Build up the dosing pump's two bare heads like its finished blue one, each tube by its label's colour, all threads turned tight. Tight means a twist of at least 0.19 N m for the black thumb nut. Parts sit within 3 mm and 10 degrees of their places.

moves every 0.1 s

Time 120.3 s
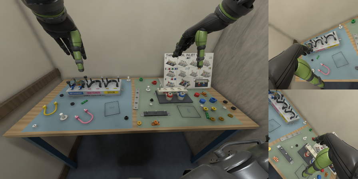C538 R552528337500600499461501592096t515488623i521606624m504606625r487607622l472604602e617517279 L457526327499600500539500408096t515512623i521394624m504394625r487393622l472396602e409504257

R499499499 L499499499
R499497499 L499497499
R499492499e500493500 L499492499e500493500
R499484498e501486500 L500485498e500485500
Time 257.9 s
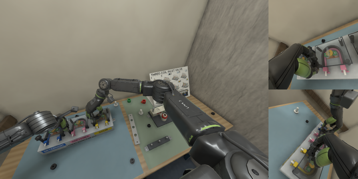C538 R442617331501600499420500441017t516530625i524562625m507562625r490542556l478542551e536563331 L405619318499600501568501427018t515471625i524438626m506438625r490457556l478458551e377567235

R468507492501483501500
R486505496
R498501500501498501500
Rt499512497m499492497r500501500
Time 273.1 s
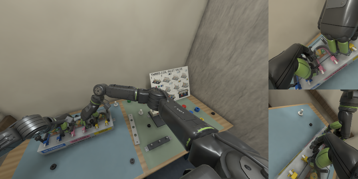C538 R440621325500600500423500436027t515526624i524568626m506567626r490541566l478540560e530573327 L410621319500600500527500404027t515474624i524433625m506432625r490460566l479461560e375571228

R496499520t500501500 L478499504
R483500525t499500500 L469500496
R477500522 L472500488t499499500
R481500510m499494498 L485499485t498497500
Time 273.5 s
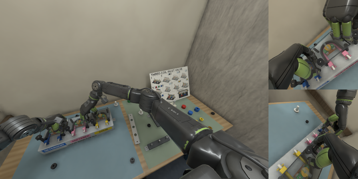C538 R433622333500600499423500436027t515526624i524569626m506568626r490541566l478540560e521572325 L399621317501600500527500404027t515475624i524433625m506433625r490460566l479461560e375570223

R493499492m500499499 L508499487
R506498478 L526498493e501500505
R519498473 L534498503e504503519
R525498477 L533499511
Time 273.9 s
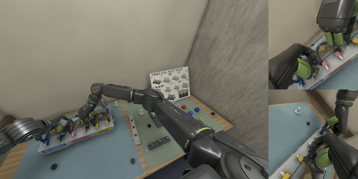C538 R437622325500600500423500436030t512523625i524568626m506567625r490541566l478540560e525573325 L408621316500600501528501404029t515474624i524431626m506429626r490460566l479461560e375570223

R522498489t506505500 L519499514i500506499
R512499507t502502500 L499499511i500501500
R496499522 L478499505
R484500526 L469500496i500499500
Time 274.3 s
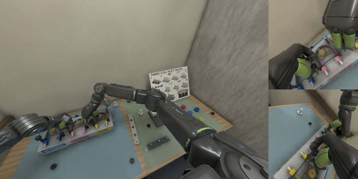C538 R437621329499600499423499436029t516526624i524568626m507573626r490541566l478540560e527574327 L404621320501600500527500404029t518476625i524433625m506433625r490460566l479461560e375571228

R478500522m499496500 L472500487
R481500509m499495499 L485499485
R492499491e492496498 L507499488
R506498478 L525498494
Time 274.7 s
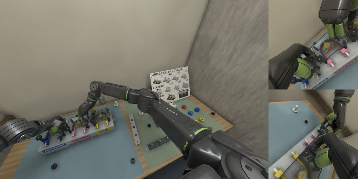C538 R433622330500600500423500436026t515526624i524568626m506567625r490541566l478540560e520572323 L402621315501600500527500404027t515474624i524432625m506433625r490460566l479461560e375569220

R520498474m500501500 L534498503
R525498477 L533498510
R522498490 L518499513i500505499e505502521
R512499507499500500500 L498499512
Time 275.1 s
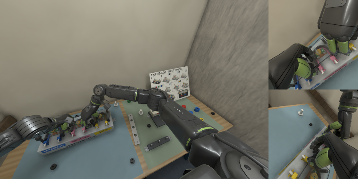C538 R440622325500600500423500436027t515526625i524568626m506568625r490541566l478540560e530573327 L410621319500600500527500404026t515474624i524433625m506432625r490460566l479461560e375571228

R496500521 L478499505
R484500525 L470500496
R478499522m499496500 L472500487t499500500
R481500509m500494499 L485499485t497497499
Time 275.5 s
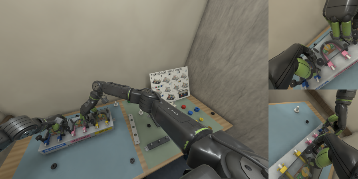C538 R433622333500600499423499436027t515526624i524569626m506568626r490541566l478540560e521572324 L399622317501600500527500404027t515475625i524433625m506433625r490460566l479461560e375569223

R492499492m500498500 L507499487
R506498478e513501506 L525498494
R519498474m500501500 L533498503
R525498475 L535498510
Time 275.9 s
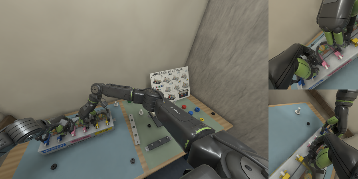C538 R437622325500600499423500436030t513523625i524568626m506567625r490541566l478540560e525572325 L408621316500600501528501404029t515474624i524431625m506429626r490460566l479461560e375570223

R521499484 L523499510
R509499499 L506499506500501500500i500501500
R492500513500502500500 L486500500500502500500
R484500518500499500500 L478500496500499500500
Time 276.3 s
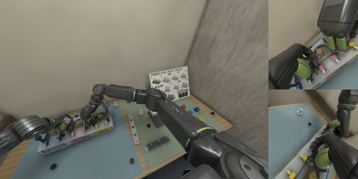C538 R437622327500600499422499437027t515526624i524568626m506568625r490541566l478540560e527573327 L407621318500600500526500403026t515474624i524433625m506433625r490460566l479461560e375571227

R490500512500491500500 L486500497500489500500e499497499
R499499503500488500500t500505500i500494500m500495500 L497500499500486500500t500496500i500504500m500505500
hold
R503498500500506500500t499500500i500494500m500495500 L504498499500506500500i500504500m500505500
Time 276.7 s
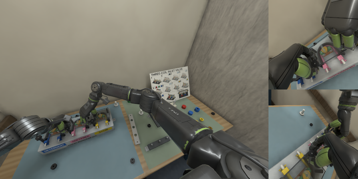C538 R436622329500600499429499429020t515529625i524563626m506564626r490541566l478540560e521572324 L405622318500600500537500407020t514471624i524436625m506437625r490460566l479461560e376571227

R502499499501525500500t500504499i499498499m500499499 L503498499500524500500t501498500i500501500m500501500e496491489
R501499499501538500500t502516495i498493497m500493497r500500498l501500498 L501499499500537500500t502483494i499509497m500508496r500499498l500499498
R502499499500542500500t503527490i498488495m499489494r500500497e530492511 L501498499501541500500t504469487i497516494m499515492r500500497l501500497
R501498499500540501500t503529489i498486495m499487494l501500497 L502498499501540500500t504466484i497518493m499517491l501499497
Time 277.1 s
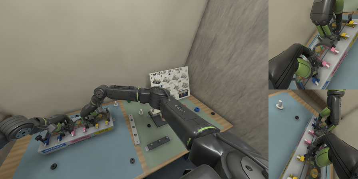C538 R436622329501600500403501475015t515531624i524561625m506562624r490540564l479540558e532571329 L405622318500600500486500401015t516467623i524437625m506438624r490460564l479461558e374567222

R501498499500538501500t503529488i498485494m499487494r500500497e513492505 L502498500501539500500i497518493m499517492r500500497l501499497
R501498499499538501500t504530487i497485494m500486494r500500497l500500498 L502498500500538500500t503469485r500500497
R500498500499539500500t504528489i497486495m500487495l500500498 L502498500500539500500t502470486m500515493r500500497l500500498
R500498500500540500500t504526489r500500497l500500498 L502498500501540500500t501472488i497516494m501514494r500500497l500500498e505502521
